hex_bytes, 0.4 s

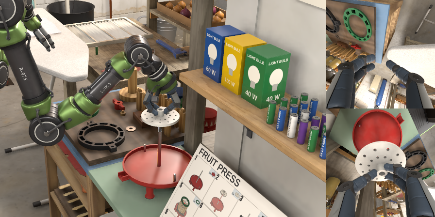R 16 713 1376, 1 95 31, -98 -5 17, 13, tips 0 -15 142, 12 16 145, -12 16 145. L -459 739 1978, 52 85 -3, -46 31 83, 24, tips 0 21 146, 12 -20 147, -12 -20 147. Base. Camera 1773, 1 46 89, 100 -3 0

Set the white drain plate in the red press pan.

8BE7E9A4E800800800FFF800800800800800800800800800800800800800800800CEE800800800800800800800800800800800800
